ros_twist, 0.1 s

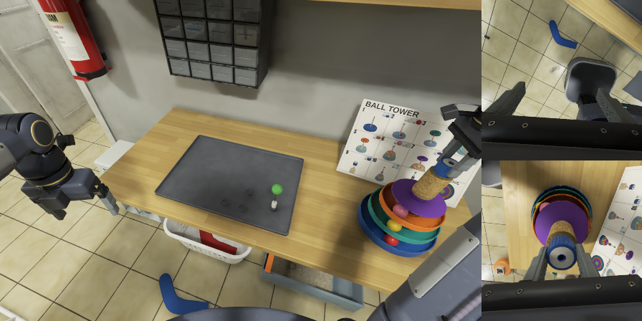R 430 -527 293, 0 0 -100, 99 -14 0, 41. L 327 353 251, 0 0 -100, 9 -100 0, 110. Base. Head 0 45. Camera 53 -1 690, 71 0 -71, 0 -100 0

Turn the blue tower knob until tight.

right_twist: {linear: {x: 0.010, y: -0.001, z: -0.002}, angular: {x: 0.00, y: 0.00, z: -2.01}}
right_gripper: {position: 0.035}
left_twist: {linear: {x: 0.000, y: 0.000, z: 0.000}, angular: {x: 0.00, y: 0.00, z: 0.00}}
left_gripper: {position: 0.110}
cmd_vel: {linear: {x: 0.000, y: 0.000}, angular: {z: 0.00}}
head: {pan: 0.00, tilt: 0.00}
